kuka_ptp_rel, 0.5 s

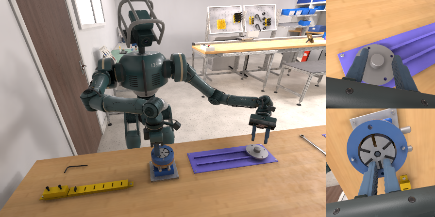R joints 85 4 -82 65 -98 95 -30, 526 20 119, 0 0 -100, 100 0 0, 12. L joints 8 46 27 77 -94 79 -62, 489 512 77, 68 -47 -56, -58 -82 -1, 42. Torso joints 403. Base. Camera 1036 -2 604, -87 10 -48, 13 99 -4

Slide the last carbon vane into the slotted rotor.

R: PTP_REL {A1 1.84, A2 2.15, A3 1.33, A4 1.55, A5 1.29, A6 2.20, A7 5.06}
L: PTP_REL {A1 -0.01, A2 0.00, A3 -0.02, A4 0.08, A5 -0.03, A6 -0.02, A7 0.07}
